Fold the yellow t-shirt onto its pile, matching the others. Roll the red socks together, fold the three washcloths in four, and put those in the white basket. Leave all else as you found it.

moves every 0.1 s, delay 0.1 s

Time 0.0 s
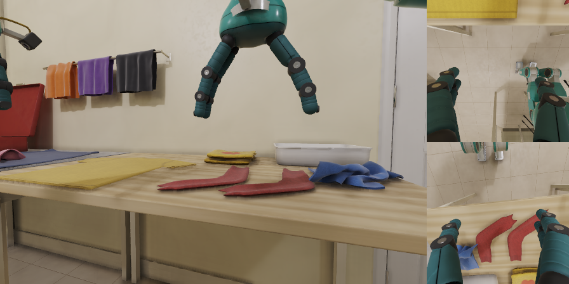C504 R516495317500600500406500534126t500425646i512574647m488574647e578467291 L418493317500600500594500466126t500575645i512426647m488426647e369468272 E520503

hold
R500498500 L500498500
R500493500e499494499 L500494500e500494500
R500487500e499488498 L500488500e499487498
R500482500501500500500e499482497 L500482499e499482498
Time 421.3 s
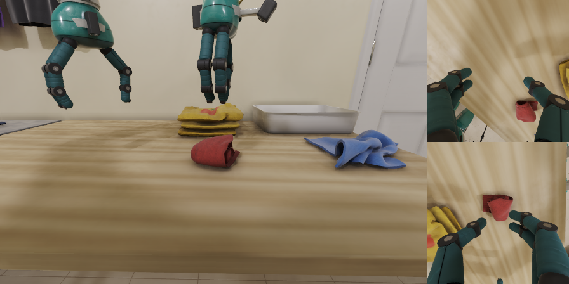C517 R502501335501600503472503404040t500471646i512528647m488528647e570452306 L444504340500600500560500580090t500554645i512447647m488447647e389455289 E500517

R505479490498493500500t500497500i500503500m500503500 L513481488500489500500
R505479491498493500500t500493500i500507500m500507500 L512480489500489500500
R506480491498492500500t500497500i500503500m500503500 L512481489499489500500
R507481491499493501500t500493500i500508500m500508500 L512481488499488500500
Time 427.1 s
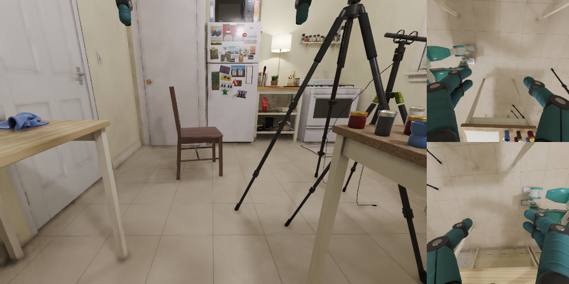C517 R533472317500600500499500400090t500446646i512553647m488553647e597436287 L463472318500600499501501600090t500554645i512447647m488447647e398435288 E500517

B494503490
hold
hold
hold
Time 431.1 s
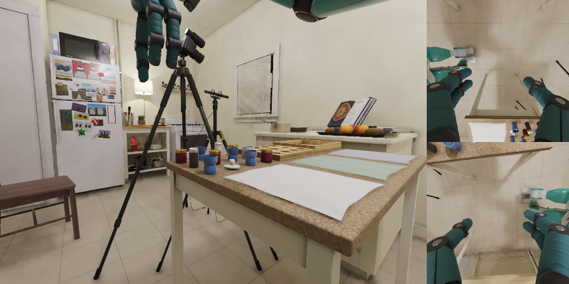C505 R475478325500600500557500418090t500446646i512553647m488553647e543441336 L417478285500600499443501582090t500554645i512447647m488447647e381441222 E466506

B495468502
B494466502
B494465501
B494464502
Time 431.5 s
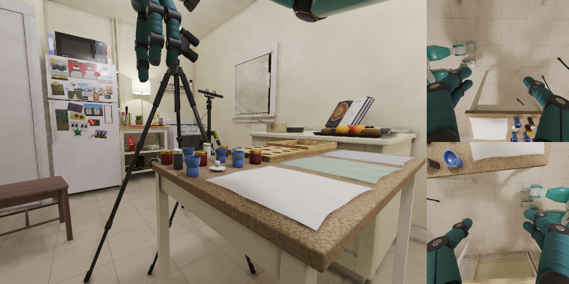C506 R479476326500600500557500418090t500446646i512553647m488553647e550439338 L422475286500600499443501582090t500554645i512447647m488447647e386438225 E466506

B494463502
B494462502
B494462502
B493461502
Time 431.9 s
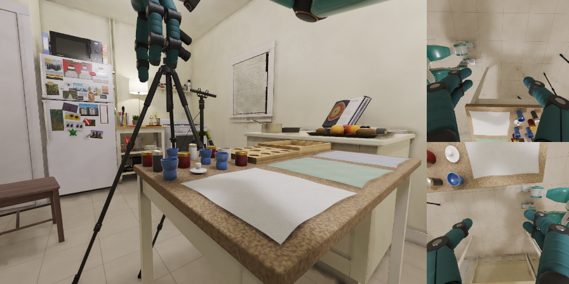C506 R479478323500600500556500417090t500446646i512553647m488553647e547441333 L421478284500600499444501583090t500554645i512447647m488447647e383441222 E466506

B493461502
B493460502
B494460502
B494460502
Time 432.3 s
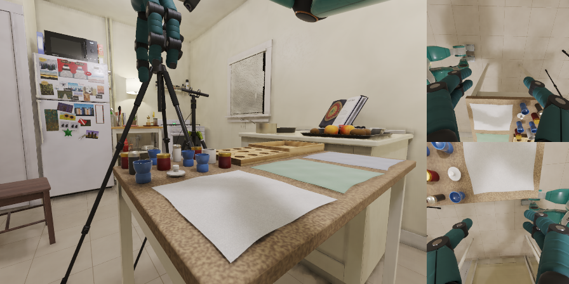C505 R476477325500600500556500417090t500446646i512553647m488553647e544440335 L418477286500600499444501583090t500554645i512447647m488447647e379440223 E466506

B493460502
B493461502
B494461501
B494462501
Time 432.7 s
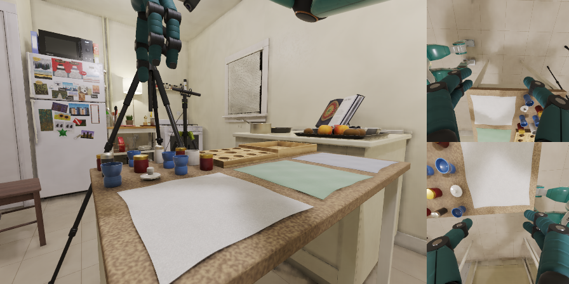C506 R477481327500600500556500417090t500446646i512553647m488553647e546444338 L420480288500600499444501583090t500554645i512447647m488447647e382443225 E466506

B494462502
B494463502
B494464502
B494465502
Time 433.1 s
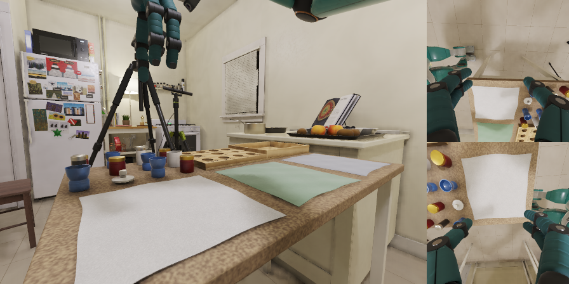C506 R478479324500600500556500417090t500446646i512553647m488553647e548442336 L420478285500600499444501583090t500554645i512447647m488447647e384441223 E466506

B494466502
B494468501
B495469501
B495471502
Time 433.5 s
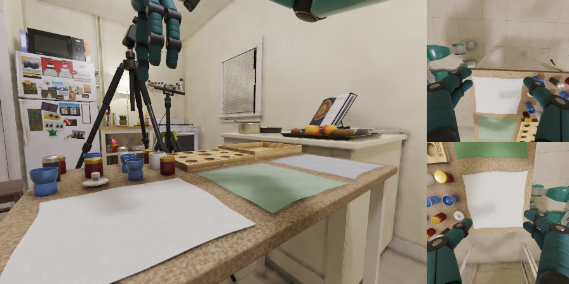C506 R478476325500600500557500418090t500446646i512553647m488553647e546440337 L421476285500600499442501582090t500554645i512447647m488447647e384439221 E466506

B496472502
B496474501
B496476501
B496478501
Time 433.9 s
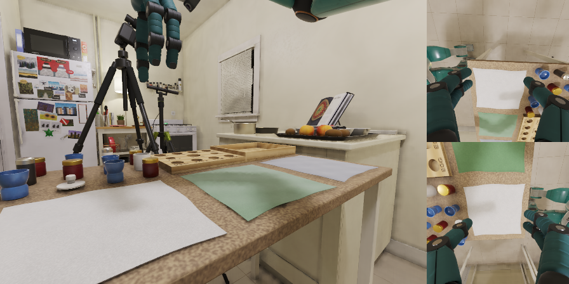C506 R478478325500600500556500417090t500446646i512553647m488553647e547442336 L420478286500600499444501583090t500554645i512447647m488447647e383441223 E466506

B496480501
B497481501
B498483501
B498486501
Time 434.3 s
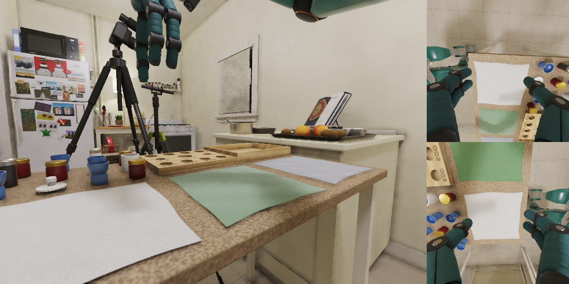C506 R477478321500600500557500418090t500446646i512553647m488553647e546442333 L419478281500600499443501582090t500554645i512447647m488447647e383441219 E466506

B498489500
B498491500
B499493500
B499495501
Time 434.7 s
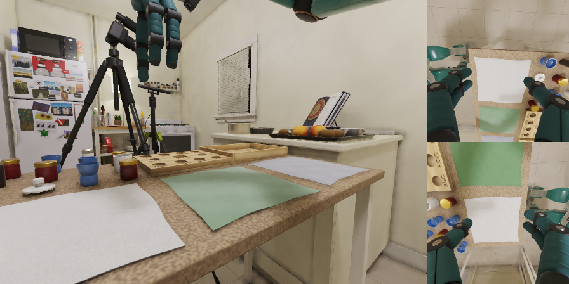C505 R480480323500600500556500417090t500446646i512553647m488553647e550444334 L422480283500600499444501583090t500554645i512447647m488447647e386443222 E466506

hold
hold
hold
hold
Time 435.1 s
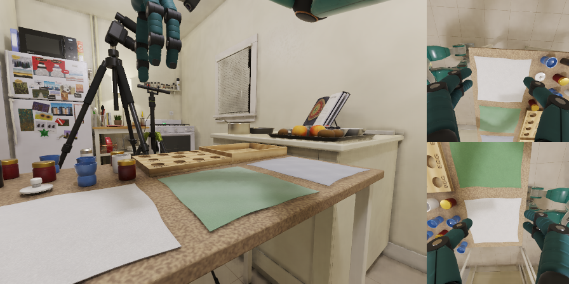C505 R479480323500600500556500417090t500446646i512553647m488553647e550444334 L422480283500600499444501583090t500554645i512447647m488447647e385443222 E466506

hold
hold
hold
E502501
E519505
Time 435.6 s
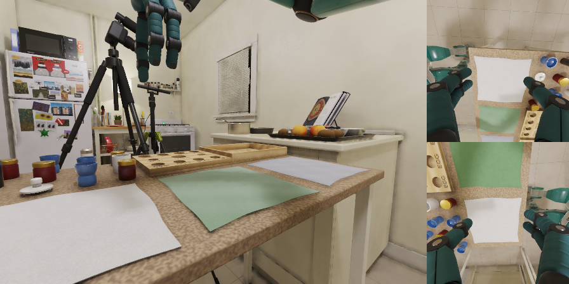C505 R480480323500600500556500417090t500446646i512553647m488553647e550444334 L422480283500600499444501583090t500554645i512447647m488447647e386443222 E466506

E548512
E580520
E602525
E605526
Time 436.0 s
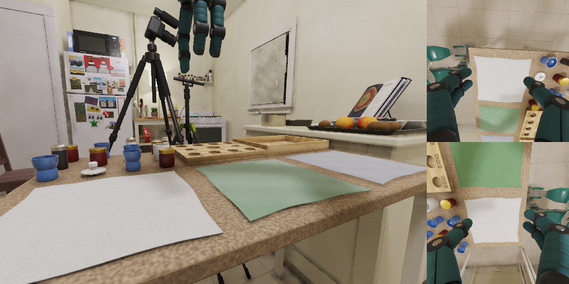C508 R492478329500600500542500409090t500446646i512553647m488553647e563442329 L428478299500600499458501591090t500554645i512447647m488447647e383441244 E478509

E588522
E556514
hold
hold
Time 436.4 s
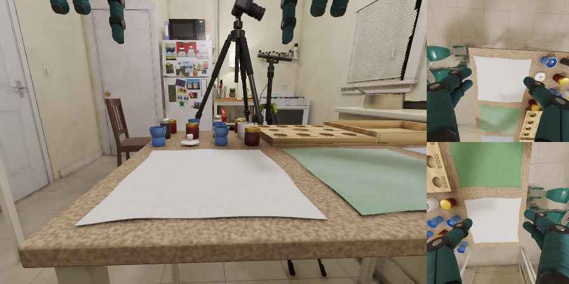C514 R533478318500600500502500400090t500446646i512553647m488553647e599441289 L463477317500600499498501600090t500554645i512447647m488447647e400440285 E499514

hold
hold
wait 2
R499501502t500501499i500499499m500499499 L501501502t500499501m500499500
R498503504t500502499i500498499m500498499e498497500 L502503504t500495501i500503500m500503500
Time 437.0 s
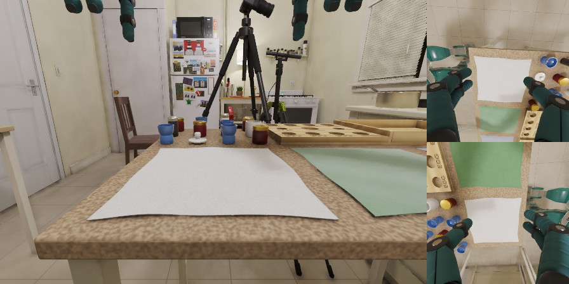C514 R536474320500600500500500400090t500446646i512553647m488553647e600437289 L466474320500600499500501600090t500554645i512447647m488447647e401437289 E500514

R497505506t500505500i500499500m500499500e497498501 L504505506t500497501m500502500
R496506508t500503500i500497500m500497500e495502504 L505507508t500495500i500503500m500503500
R494510511t500501500e493504506 L506510511t500489500i500508500m500508500
R493512514t500504500i500495500m500495500 L508512514t500498500i500505500m500504500
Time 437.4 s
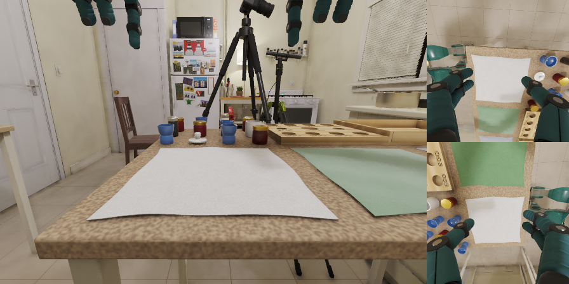C514 R534476323500600500500500400084t500450646i512551647m488551647e599437290 L468476323500600499500501600083t500550646i512450647m488449647e403438290 E500514

R492514516499500500500t500502500i500495500m500495500 L509514516499500500500t500500499i500505500m500504500
R492515517t500507500i500495500m500495500 L509515517t500502500i500505500m500504500
R492516517t500502500i500495500m500495500 L509516516t500499500
R492517516t500506500i500495500m500495500 L508516515t500494500i500505500m500504500
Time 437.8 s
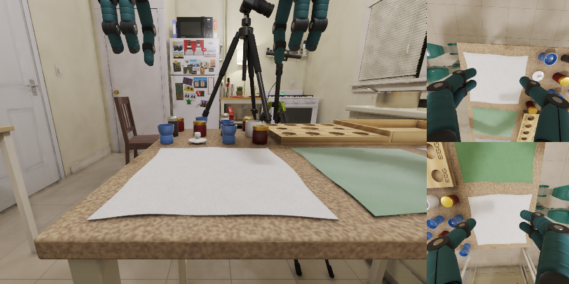C514 R531483330501600499500499400075t500454645i512545647m488545647e595440294 L472483330499600498500502600075t500547646i512456647m488455647e408441294 E500514

R493517515500500500500t500507500i500495500m500495500 L508517515t500491500i500505500m500505500
R494517514t500509500i500495500m500495500 L507517515t500490500i500505500m500508500
R495517514t500504500i500495500m500495500 L506517514500500500500t500496500i500505500m500505500
R496517514500500500500t500505500i500491500m500491500 L505518513t500495500i500505500m500508500
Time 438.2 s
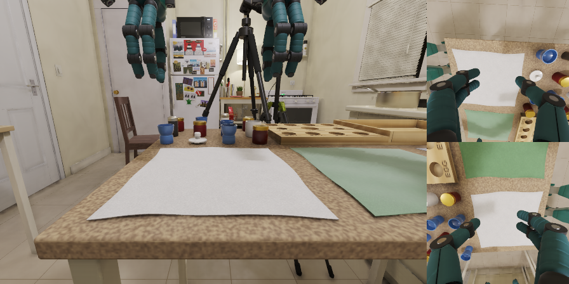C514 R528490336501600498500498400061t500461646i512540647m488540647e590444297 L475490336499600498500502600060t500538646i512462647m488461647e412444298 E500514

R496518513499500501500t500505500i500495500m500495500e492505505 L505518513t500495500i500505500
R496517512t500509500i500492500m500492500e494506504 L504518512499500500500t500491500i500505500m500509500
R498517511500500500500t500505500i500495500 L502518512t500495500i500505500m500506500
R499519511t500505500i500495500m500495500 L502519511t500494500i500505500m500506500
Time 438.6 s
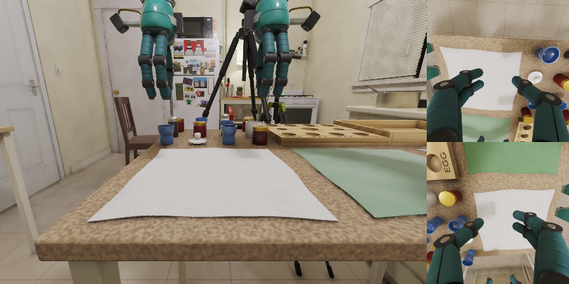C514 R526499342500600497500497400048t500468646i512533647m488533647e587448300 L477499342499600497500503600047t500532646i512467647m488469647e416449300 E500514

R499519510500500500500t500505500i500495500m500495500 L501518510t500495500i500505500m500506500
R500519509499500500500t500505500i500495500m500495500 L500519510500500499500i500506500
R500519510t500501500i500499500m500499500 L500520510t500497499i500502499m500502499
R499520510t500504499i500496499m500496499 L500521509499500500500t500491497i500507498m500507498
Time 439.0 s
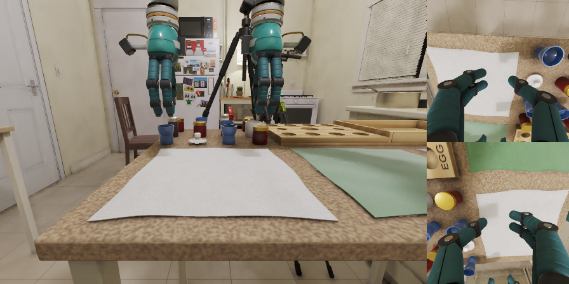C514 R526507346500600496500496400036t500473646i512527647m488527647e585453302 L477507346500600496500504600035t500526646i512473647m488475647e418453302 E500514

R500521508499500500500t500501500i500498500m500498500 L500521508t500499500i500502500m500501500
R501520508t500504499 L501520508
R500520507t500506498i500496499m500496499 L500519507499500500500m500497501
R500518506500500500500t500499500i500499500m500499500e496506502 L500518506
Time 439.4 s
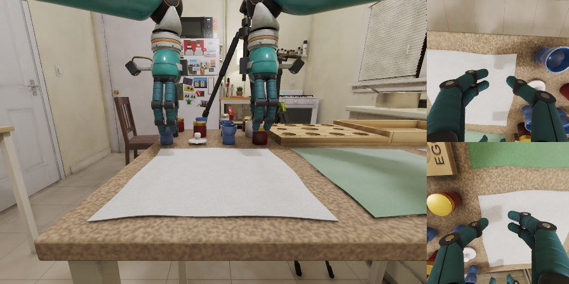C514 R526516350500600495500495400032t500476645i512525646m488525646e582458303 L477516350500600495500505600031t500524645i512475647m488477647e421458303 E500514

R500515505 L499516505t500501500m500499500
R500511504i500501501m500501501 L499512503
R500508502 L500508502
R500505501 L500505501
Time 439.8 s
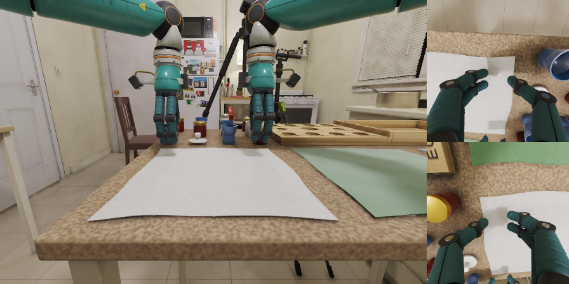C514 R526522352500600494500494400032t500475645i512524647m488524647e581461304 L477522352500600494501506600033t500525645i512475647m488476647e422462304 E500514

L500503501
R500501500499500500500 L500501500
hold
hold
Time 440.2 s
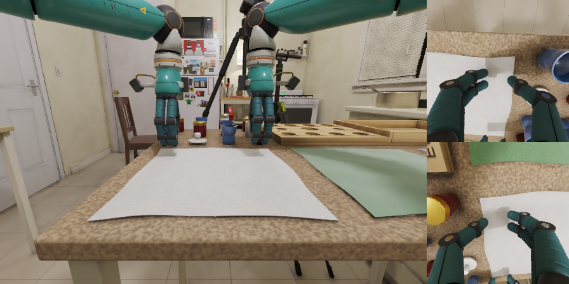C514 R526523352500600494500494400033t500474645i512524647m488524647e580462304 L477523352500600494501506600033t500525645i512475647m488476647e423463304 E500514

R500503500 L500503500
R500507501 L500507501
R500510501 L500509501499499500500
R500509500501500501500 L500508501
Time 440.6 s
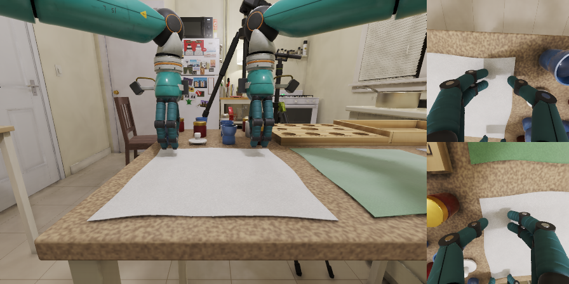C514 R526525352500600494500494400033t500474645i512524647m488524647e580462304 L477525352500600494500506600033t500525645i512475647m488476647e423463304 E500514

L500505500
R500501500
hold
hold
L500501500
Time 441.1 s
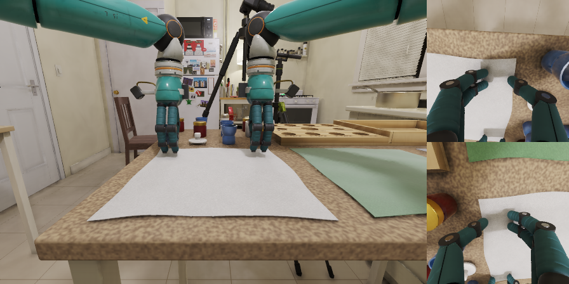C514 R526527352499600495500495400033t500474645i512524647m488524647e581464304 L477527352500600494500506600033t500525645i512475647m488476647e423465304 E500514

R500501500 L500502500
R500503500 L500503500
R500503500 L500503500
R500503500 L500503500
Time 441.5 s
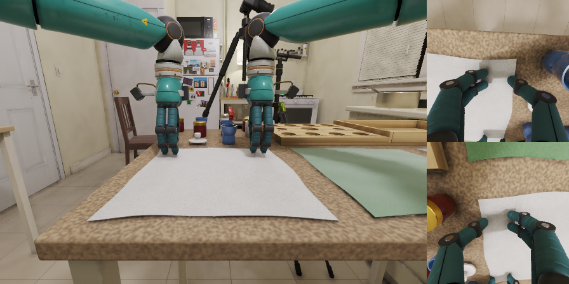C514 R526528352499600495500495400033t500474645i512524647m488524647e581464304 L477528352500600494500506600033t500525645i512475647m488476647e423465304 E500514

L500503499
R500502500 L500503499
R500503500
R501503500 L500504500
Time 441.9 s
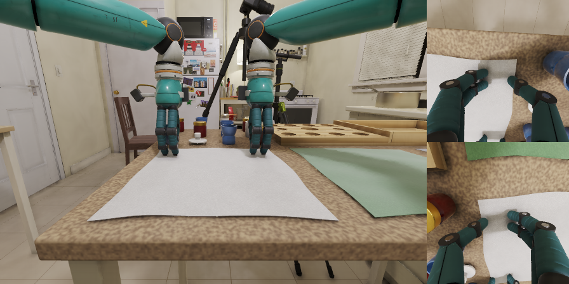C514 R526529352499600495500495400033t500474645i512524647m488524647e581465304 L477528352500600494500506600033t500525645i512475647m488476647e423465304 E500514

R501503500
R500503500 L500503499
R500503500 Lt500501501
R500503499t500501500i500498499m500498499 Lt500499500i500502499m500502499
R500503498t500505499i500494499m500494499 L500503498t500494499i500505499m500506499
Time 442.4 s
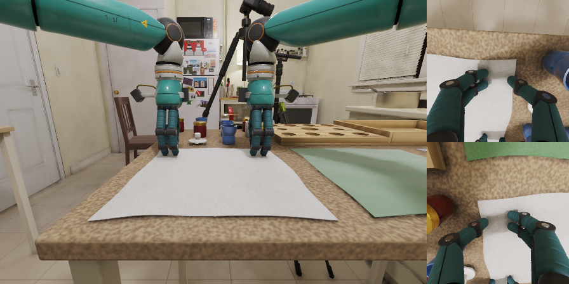C514 R526529352499600495500495400032t500475645i512524647m488524647e581465304 L477528352500600494499506600032t500525645i512475647m488476647e423465304 E500514

R500503498t500510498i500492498m500492498 L500503497t500490497i500508498m500509498
R500503497t500514496i500490497m500489497 Lt500485495i500510497m500510497
Rt500511497m500492498 L500503497t500489497i500508498m500507498
R500501497t500510497i500492498m500492498 L500501497t500491497i500508498m500507498
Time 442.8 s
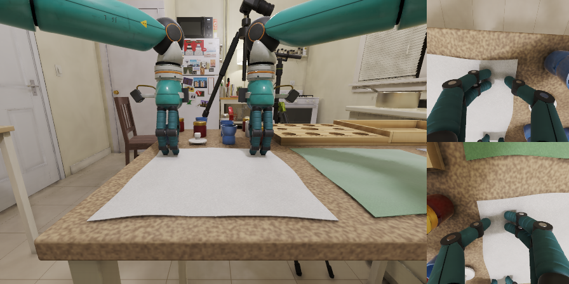C514 R526530351499600495500495400019t500481643i512517645m488517645e581465304 L477529352500600494500506600017t500517643i512482645m488483645e422466304 E500514

R500500497t500505500i500495500m500496500 L500499498t500497500i500504500m500504500
Rt500506499i500494499m500495499 L500499498t500506504i500497503m500497503
R500500499t500503500i500497500m500497500 L500500498t500507504i500495503m500495503
R500500498t500493504i500505503m500505503 L500500498t500501502i500500501m500500501
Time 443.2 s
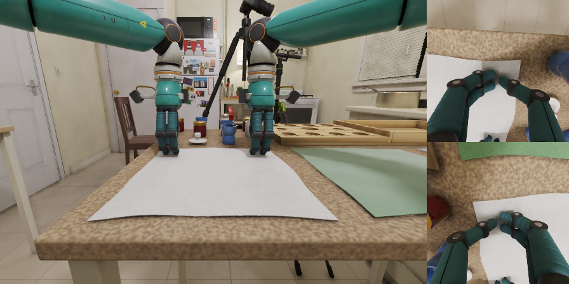C514 R526530350499600495500495400000t500492641i512509643m488509644e582465304 L477529350500600494500506600008t500512643i512487645m488487645e422466304 E500514

Rt500496503i500503502m500502502 Lt500503503i500500501m500499501
R499501499t500495504i500503503m500503503 L500501499t500499500i500503499m500503499
R499501498t500498501i500500501m500500501 L500501498t500495498i500505498m500506498
R500502498t500504499i500495499m500495499 L500502498t500489495i500510496m500510496
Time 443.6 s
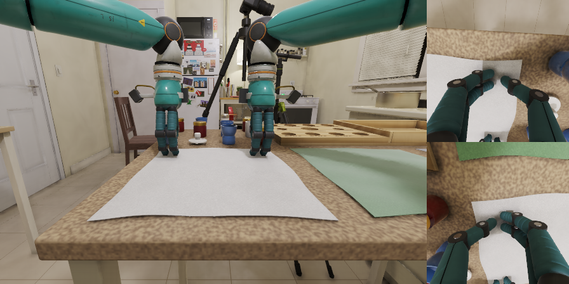C514 R526530350499600495500495400005t500490643i512512646m488512646e583465304 L477529350500600494500506600010t500514644i512486646m488486646e421465304 E500514

R500503498t500511495i500490496m500490496 L500501498t500491497i500507498m500508498
R500503497t500512495i500490496m500489496 L500500498t500493497i500506498m500506498
Ri500492497 Lt500495499i500505499m500505499
Rt500505498m500495498 Lt500504504i500498503m500499503
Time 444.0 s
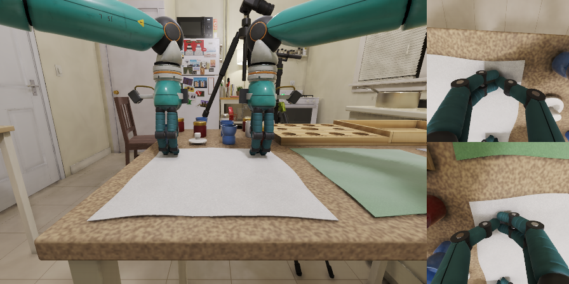C514 R526530349499600495500495400000t500496641i512505644m488505644e583465303 L477529349500600494500506600000t500505641i512494643m488494643e421466304 E500514

R500500500t500505498m500495498 Lt500504505
Ri500495498 Lt500503504i500499503m500500503
Rt500506498m500495498 Lt500500502i500502501m500502501
Rm500495498 Lt500499501i500504500
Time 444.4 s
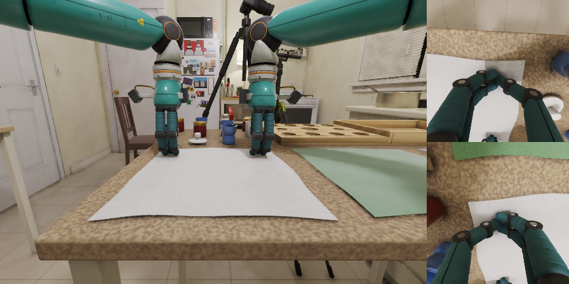C514 R526530348499600495500495400000t500497641i512504644m488504644e583465303 L477529349500600494500506600000t500506644i512492646m488494647e421465304 E500514

Rm500494498 Lt500496498i500504498m500504498
Rt500493504i500505503m500505503 L500502500t500490496i500508497m500509496
Rt500497504i500501503m500500503 L500501500t500486493i500511495m500512494
R500499500 L500500500
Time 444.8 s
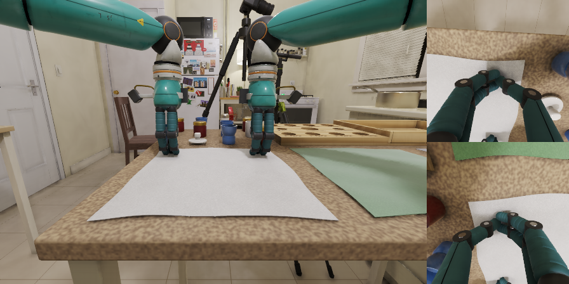C514 R526530349499600495500495400000t500496643i512505645m488505645e583465303 L477529349500600494500506600000t500503644i512496646m488496646e421465304 E500514

R500497500t500500502i500498501 L500497500t500489494
R500495501t500502499i500497499m500497499 L500494501501500500500t500489494
R500493502t500502499i500498499m500498498 L500493501t500491495i500507496m500508496
R500492501500500499500t500500499m500499499 L500494501501501500500t500497498i500503498m500504498
